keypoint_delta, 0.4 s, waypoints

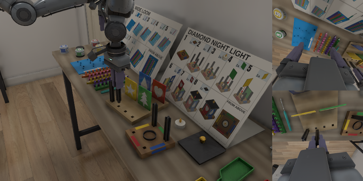R -68 467 783, 0 100 0, 63 0 -78, 13. L -130 389 1150, 0 100 0, 63 0 -77, 94. Base. Camera 592, 0 54 84, 100 0 0

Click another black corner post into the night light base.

R554490371510500490490500507 L500500500
